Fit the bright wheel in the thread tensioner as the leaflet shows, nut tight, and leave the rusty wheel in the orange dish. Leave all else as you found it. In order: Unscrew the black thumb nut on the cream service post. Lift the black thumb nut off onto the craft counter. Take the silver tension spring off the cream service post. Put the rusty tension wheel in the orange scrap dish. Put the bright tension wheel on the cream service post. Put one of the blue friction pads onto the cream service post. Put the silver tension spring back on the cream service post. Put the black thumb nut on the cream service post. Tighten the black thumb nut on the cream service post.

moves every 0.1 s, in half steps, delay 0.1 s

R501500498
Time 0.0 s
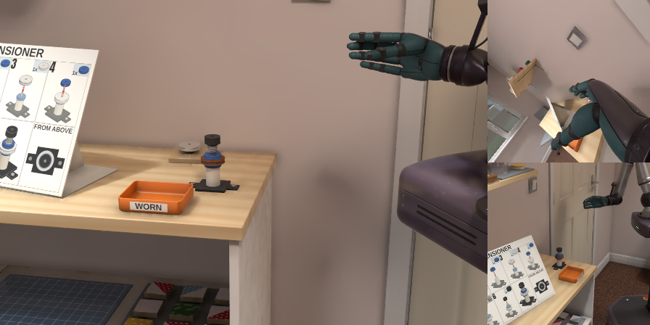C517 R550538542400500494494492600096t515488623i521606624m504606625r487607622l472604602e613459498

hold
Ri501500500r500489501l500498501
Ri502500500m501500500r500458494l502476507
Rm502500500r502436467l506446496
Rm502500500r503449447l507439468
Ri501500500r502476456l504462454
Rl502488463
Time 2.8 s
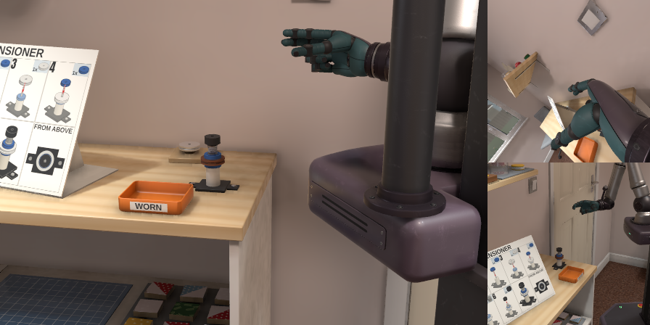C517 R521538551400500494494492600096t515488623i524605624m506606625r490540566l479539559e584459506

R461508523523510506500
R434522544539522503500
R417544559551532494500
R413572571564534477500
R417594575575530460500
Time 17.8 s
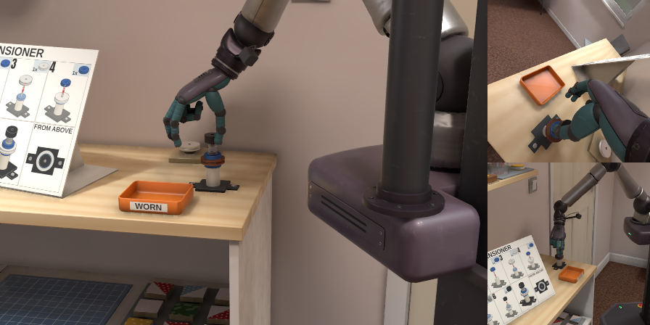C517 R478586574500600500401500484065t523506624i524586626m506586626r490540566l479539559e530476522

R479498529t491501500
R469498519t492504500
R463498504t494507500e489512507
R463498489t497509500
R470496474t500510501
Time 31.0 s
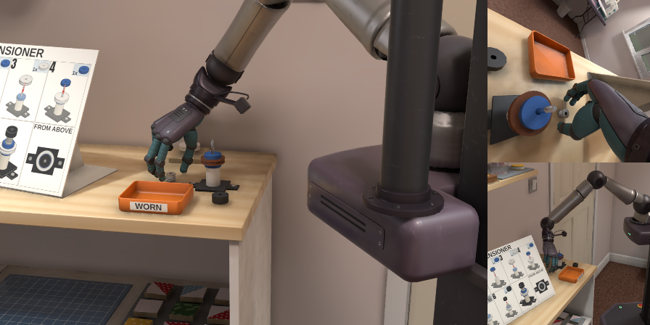C517 R463605584485597518423500436050t515515625i525581625m506579626r490542561l478540556e523498537

R538360487488528493500i499499501l501499502
R571370475480534487500r500500502
R606416467471534482500i500498500r499500502l500500501
R622470462467532481500
R598534470473522486500
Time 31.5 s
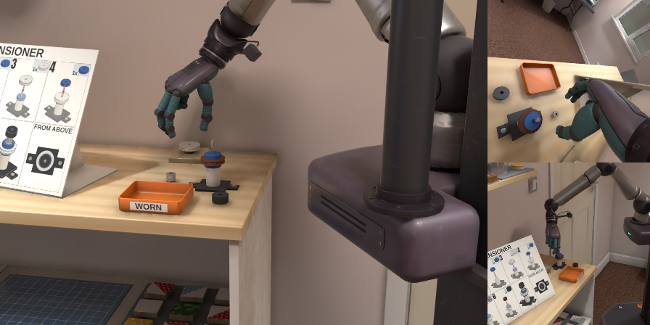C517 R474582580494599510413500451058t515510624i524583625m506583626r490542564l479539559e529481527

R561576482r500499501
R526586490492506497500
R509574495
R504546498r500499501
hold
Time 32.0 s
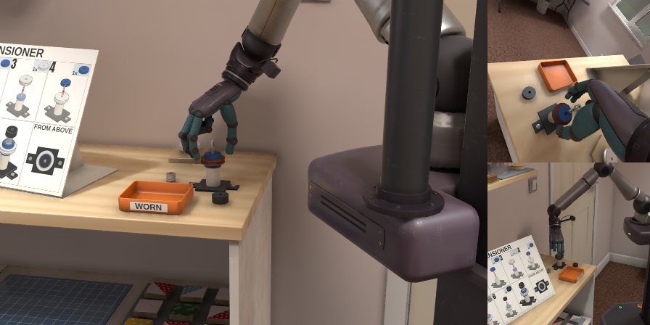C517 R484595576500600500409500459058t515510624i524583625m506583626r490541565l478539559e530484530

hold
hold
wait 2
Rt500505500i500495500m500495500
hold
R503498500i500495500m500495500
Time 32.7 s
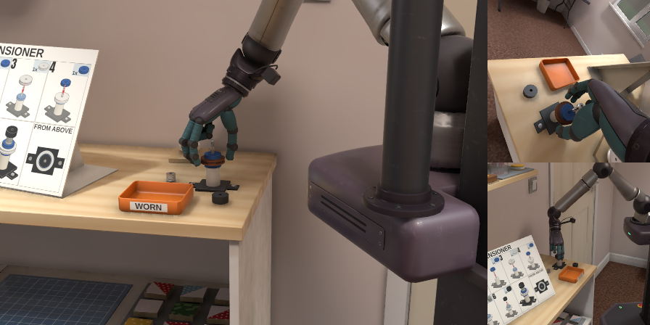C517 R484597576500600500409500459056t515511625i524582625m506582626r490540566l478539559e530484531

Rt500504500i500495500m500495500
Rt500504500i500495500m500494500
Rt500504500i500495500m500495500
Rt500500499i499500500m500499500
Rt500505499i500499500m500498499
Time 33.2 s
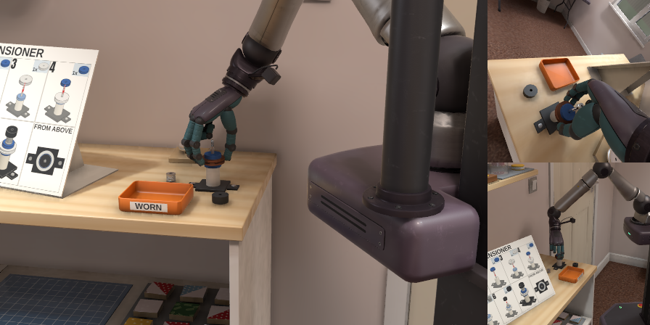C517 R484597576500600500409500459043t515516625i524574625m506574626r490540566l478539559e530484531

Rt501510499i499497500m500496499r500500497l501501498
Rt501513498i500495499m500495498
R501486498t501511499r500500497l501500497
R501462498t500512498i500493499m500493498r500500497l501500498
R501438498i499493499l500500498
